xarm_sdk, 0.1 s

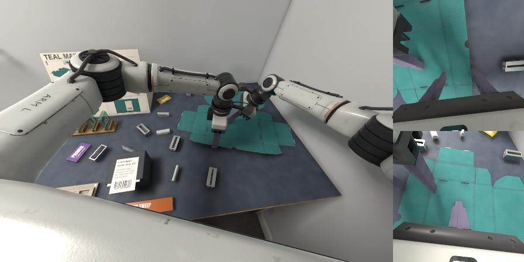R 611 -36 19, 4 50 -87, 100 -3 3, 0. L 489 3 33, 4 0 -100, -100 -3 -4, 79. Base. Head 12 52. Camera 139 16 507, 60 13 -79, 21 -98 0
right.set_servo_cartesian([610.7, -36.4, 18.9, 178.3, -29.7, 89.2])
right.set_gripper_position(0)
left.set_servo_cartesian([489.3, 2.6, 33.0, -177.8, -0.1, -88.1])
left.set_gripper_position(522)
base.move(0.0, 0.0, 0.0)
head.move(12.0, 52.1)

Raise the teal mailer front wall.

right.set_servo_cartesian([603.2, -40.2, -3.9, 180.3, -28.1, 88.6])
right.set_gripper_position(3)
left.set_servo_cartesian([507.9, 5.6, 45.5, -176.1, -0.2, -87.6])
left.set_gripper_position(506)
base.move(-0.1, 0.0, 0.0)
head.move(11.9, 52.0)
